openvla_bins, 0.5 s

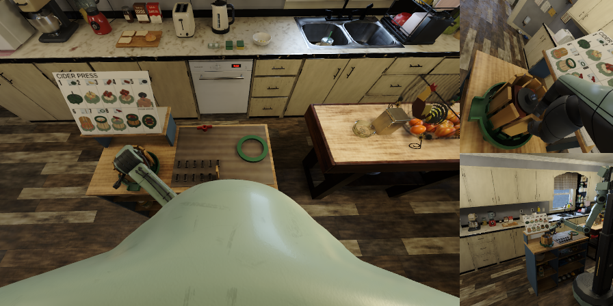R -444 55 827, 5 34 94, -80 -55 24, 0, tips 19 44 148, 22 68 150, 8 54 76, -14 52 67. Base. Camera 1743, 0 -50 -87

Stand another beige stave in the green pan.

128 141 151 128 129 129 0 128 128 128 128 128 128 128 128 128 128 128 128 128 128 128
